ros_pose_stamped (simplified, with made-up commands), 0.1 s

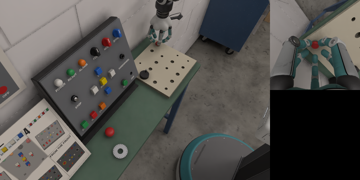R 711 -122 43, 0 0 -100, 1 100 0, 36, tips 0 -26 146, 25 -8 147, 15 21 146, -15 21 147, -25 -8 146. Base. Camera 341 665 831, 30 -47 -83, -82 -58 4
pose: {position: {x: 0.7115, y: -0.1221, z: 0.0425}, orientation: {x: -0.007, y: -1.000, z: 0.001, w: 0.002}}
gripper: {position: 0.0359}
thumb: {thumb_x: 0.0000, thumb_y: -0.0263, thumb_z: 0.1463}
index: {index_x: 0.0252, index_y: -0.0083, index_z: 0.1467}
middle: {middle_x: 0.0150, middle_y: 0.0208, middle_z: 0.1464}
ring: {ring_x: -0.0152, ring_y: 0.0208, ring_z: 0.1466}
little: {little_x: -0.0247, little_y: -0.0081, little_z: 0.1462}
base: {forward: 0.0000, left: 0.0000, turn_left: 0.000}

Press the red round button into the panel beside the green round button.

pose: {position: {x: 0.7111, y: -0.1219, z: 0.0251}, orientation: {x: -0.007, y: -1.000, z: 0.002, w: 0.001}}
gripper: {position: 0.0361}
thumb: {thumb_x: 0.0000, thumb_y: -0.0257, thumb_z: 0.1460}
index: {index_x: 0.0249, index_y: -0.0084, index_z: 0.1464}
middle: {middle_x: 0.0147, middle_y: 0.0203, middle_z: 0.1459}
ring: {ring_x: -0.0150, ring_y: 0.0206, ring_z: 0.1460}
little: {little_x: -0.0247, little_y: -0.0080, little_z: 0.1460}
